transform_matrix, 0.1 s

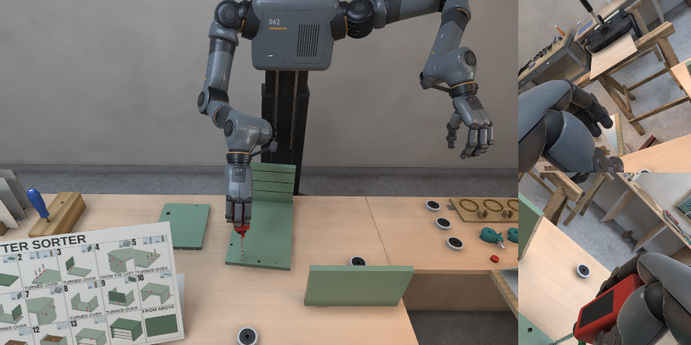R 682 -153 207, 4 -5 -100, 100 0 4, 35, tips 7 21 122, 26 70 124, 6 75 124, -14 63 120. L 555 422 338, 11 3 -99, -96 -26 -11, 36, tips 17 -21 124, 26 -73 125, 6 -73 124, -15 -74 121. Base. Camera 1287 -111 830, -78 0 -62, -1 100 1
right matrix: -0.002 0.999 0.044 0.682 0.999 0.004 -0.047 -0.153 -0.047 0.044 -0.998 0.207; gripper: 0.035; thumb: 0.007 0.021 0.122; index: 0.026 0.070 0.124; middle: 0.006 0.075 0.124; ring: -0.014 0.063 0.120
left matrix: 0.264 -0.959 0.107 0.555 -0.965 -0.262 0.030 0.422 -0.001 -0.111 -0.994 0.338; gripper: 0.036; thumb: 0.017 -0.021 0.124; index: 0.026 -0.073 0.125; middle: 0.006 -0.073 0.124; ring: -0.015 -0.074 0.121
base: 0.000 0.000 0.000

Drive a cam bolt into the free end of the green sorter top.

right matrix: -0.002 0.999 0.045 0.683 0.999 0.004 -0.048 -0.152 -0.048 0.045 -0.998 0.207; gripper: 0.019; thumb: 0.021 0.067 0.102; index: 0.024 0.041 0.113; middle: 0.006 0.059 0.119; ring: -0.014 0.067 0.121
left matrix: 0.264 -0.959 0.107 0.555 -0.965 -0.262 0.030 0.422 -0.001 -0.112 -0.994 0.339; thumb: 0.017 -0.021 0.123; middle: 0.006 -0.073 0.125
